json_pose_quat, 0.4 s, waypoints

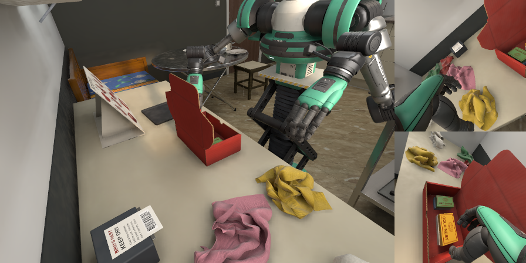R 464 -82 926, -4 -6 -100, 67 74 -7, 50, tips 15 13 124, 21 77 125, 4 79 125, -13 77 121, -27 81 109. L 392 319 993, 0 -1 -100, -100 5 0, 78, tips 15 0 124, 21 -93 125, 4 -93 125, -13 -94 121, -27 -95 107. Base. Camera 857 562 1298, -42 -73 -54, -84 54 -8
{"right": {"position": [0.464, -0.082, 0.926], "rotation": [0.009, -0.361, -0.932, 0.034], "gripper": 0.050, "thumb": [0.015, 0.013, 0.124], "index": [0.021, 0.077, 0.125], "middle": [0.004, 0.079, 0.125], "ring": [-0.013, 0.077, 0.121], "little": [-0.027, 0.081, 0.109]}, "left": {"position": [0.392, 0.319, 0.993], "rotation": [0.001, 0.688, -0.725, 0.004], "gripper": 0.078, "thumb": [0.015, 0.000, 0.124], "index": [0.021, -0.093, 0.125], "middle": [0.004, -0.093, 0.125], "ring": [-0.013, -0.094, 0.121], "little": [-0.027, -0.095, 0.107]}, "base": [0.000, 0.000, 0.000]}

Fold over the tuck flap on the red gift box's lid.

{"right": {"position": [0.465, -0.114, 0.919], "rotation": [0.002, -0.137, -0.990, 0.016], "gripper": 0.037, "thumb": [0.015, 0.020, 0.124], "index": [0.021, 0.069, 0.125], "middle": [0.004, 0.073, 0.125], "ring": [-0.013, 0.069, 0.121], "little": [-0.027, 0.074, 0.109]}, "left": {"thumb": [0.015, -0.001, 0.124], "index": [0.021, -0.094, 0.125], "middle": [0.004, -0.094, 0.125], "ring": [-0.012, -0.094, 0.121]}}
